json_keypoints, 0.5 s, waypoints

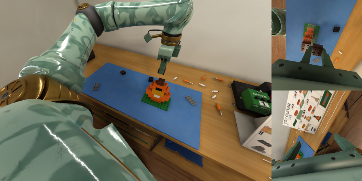R 386 -378 298, 64 19 -74, -36 -78 -51, 110. L 503 235 204, 1 0 -100, 93 37 1, 31. Base. Head 47 49. Camera 165 57 463, 44 48 -76, 74 -68 0
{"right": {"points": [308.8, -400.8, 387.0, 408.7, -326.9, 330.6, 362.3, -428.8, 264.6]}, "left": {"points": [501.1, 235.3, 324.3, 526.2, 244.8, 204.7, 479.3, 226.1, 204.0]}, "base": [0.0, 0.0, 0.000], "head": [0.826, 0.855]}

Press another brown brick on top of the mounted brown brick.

{"right": {"points": [308.8, -400.6, 387.1, 408.5, -326.7, 330.3, 362.2, -428.9, 264.7]}, "left": {"points": [471.8, 206.7, 323.0, 481.5, 210.5, 203.0, 463.0, 203.0, 203.0]}}
